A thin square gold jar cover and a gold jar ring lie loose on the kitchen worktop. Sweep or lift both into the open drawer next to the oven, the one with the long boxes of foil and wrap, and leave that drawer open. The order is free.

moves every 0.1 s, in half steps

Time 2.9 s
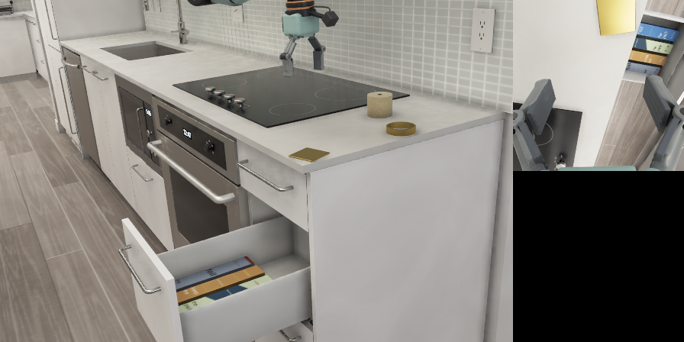C521 R525564560502600498426500433087e469513615

R497490429497486499500
R498492450497490499500
R499496477
hold
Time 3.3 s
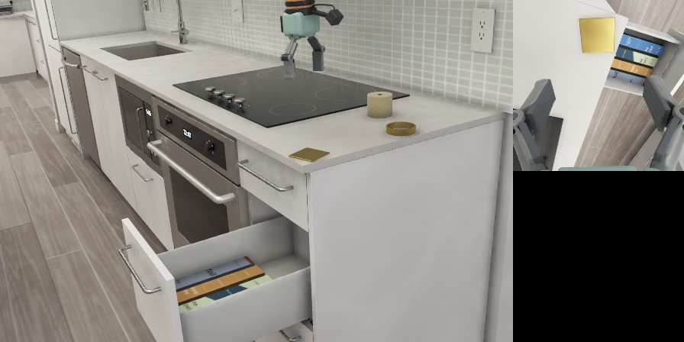C521 R524562549503600498431500427087e471503607

R502500499
hold
hold
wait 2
R500504500
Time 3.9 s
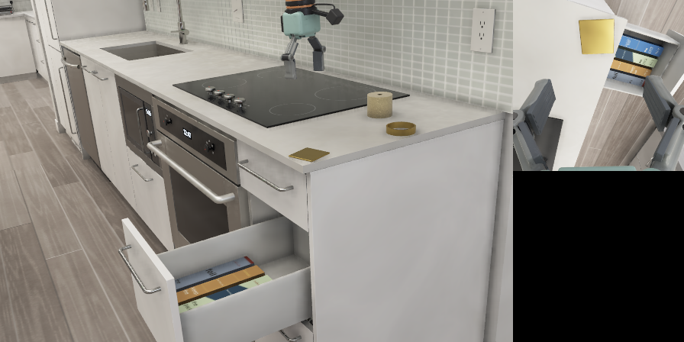C521 R524562549503600497431500428087e471503607

R500512500e500514500
R500524500e500528500
R501536502e500540500
R500546500e500542500
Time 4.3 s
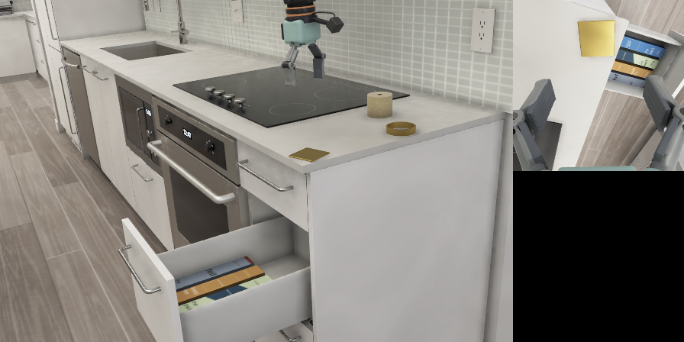C521 R524566549503600497431500428087e471508607

R500556500e500542500
R500550500e500542500
R500540500e500542500
R500540500e500542500
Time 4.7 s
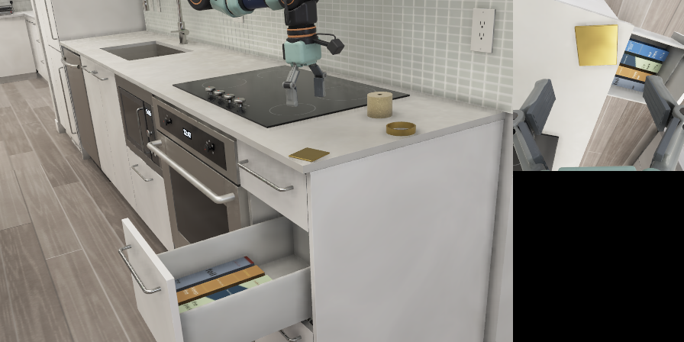C521 R524578549503600497431500428087e471518607

R500540500e500540500
R500542500e500542500
R500540500e500542500
R500540500e500542500
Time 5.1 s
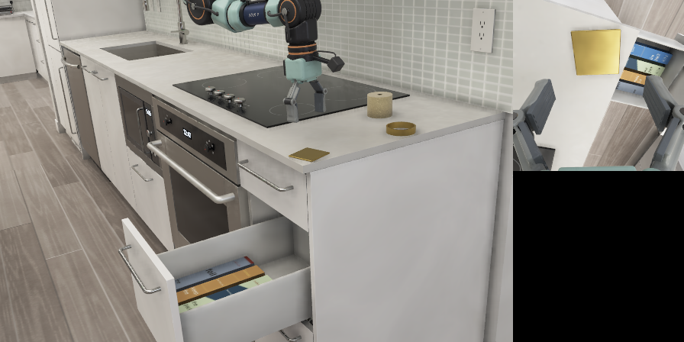C521 R524586549503600497431500428087e471527607

R500542500e500542500
R500540500e500542500
R500540500e500542500
R500538500e500542500
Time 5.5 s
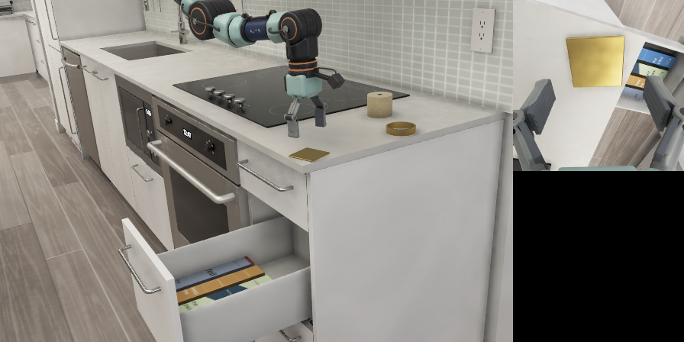C521 R524596549503600497431500428087e471536607

R500530500e500542500
R500518500e500530500
hold
hold
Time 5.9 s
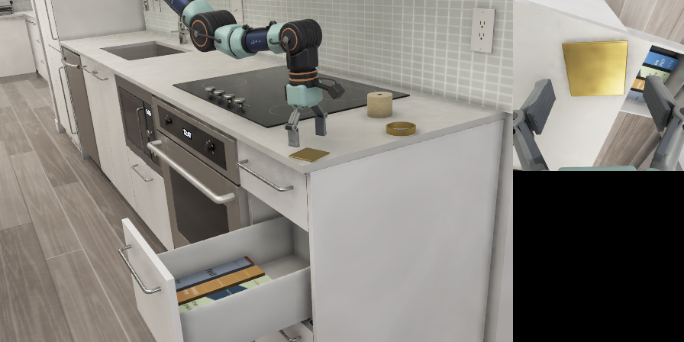C521 R524601549503600497431500428087e471542607

hold
hold
hold
R501514502
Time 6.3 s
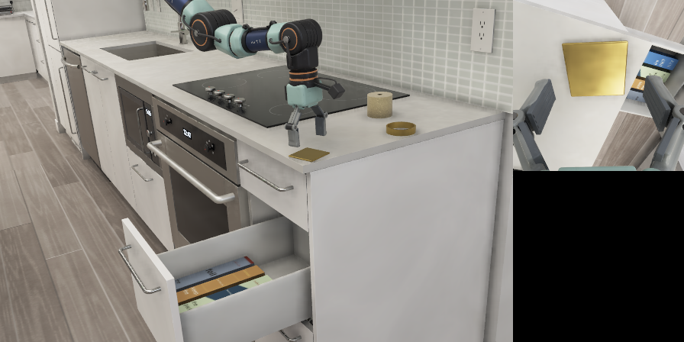C521 R524601549503600497431500428087e471542607

R503528503
R503532503
R502528499
R502522499
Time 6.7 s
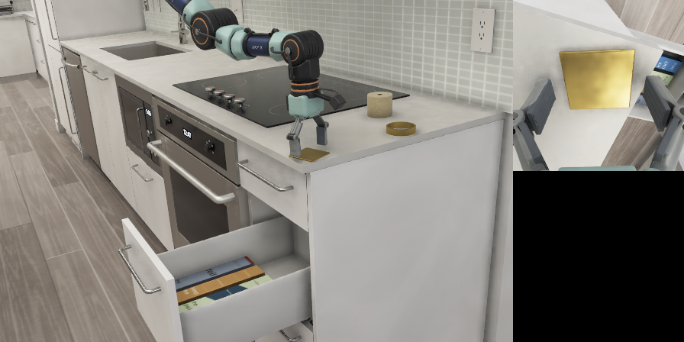C521 R525607549502600497431500428087e472541607

R500516500
R500508500
hold
hold
R500502500500500500469
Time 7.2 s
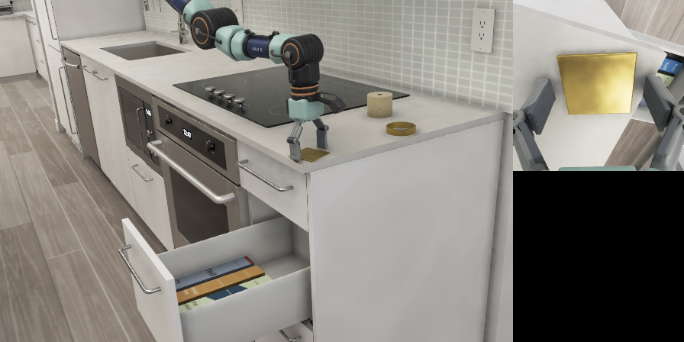C521 R525609549503600497431500428087e472540607

hold
hold
hold
hold
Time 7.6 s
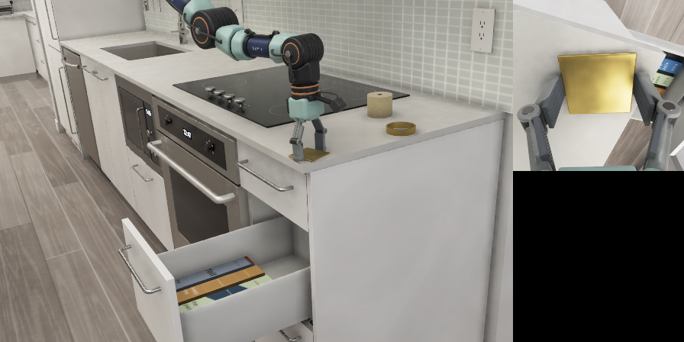C521 R525608549503600497431500428069e472540607

hold
hold
hold
R499482503
R493462504
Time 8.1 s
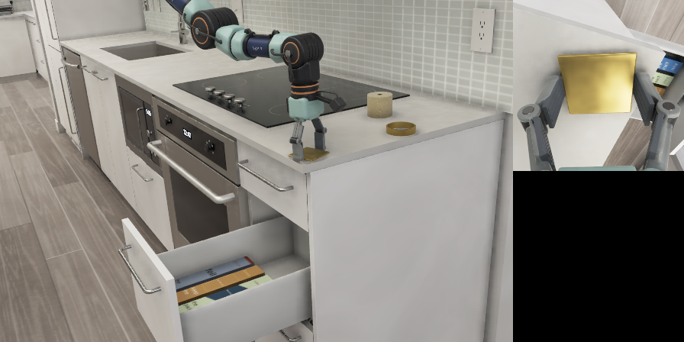C521 R525607550503600497431500428069e472541607

R470452510500498500500
R441456518500494500500
R413478525503492501500
R403500524503492501500
